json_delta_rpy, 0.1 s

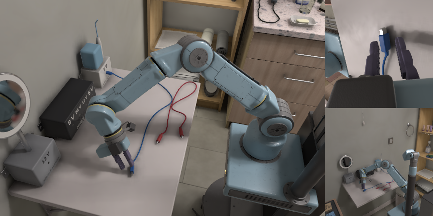R 516 292 43, -51 31 -80, 86 23 -46, 24. Camera 317 729 770, 15 -69 -71, -97 -24 2

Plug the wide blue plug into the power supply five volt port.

{"arm": {"position": {"x": 0.5, "y": 0.0, "z": -2.9}, "rotation": {"roll": 0.2, "pitch": 0.2, "yaw": -0.2}, "grip": 0.35}}
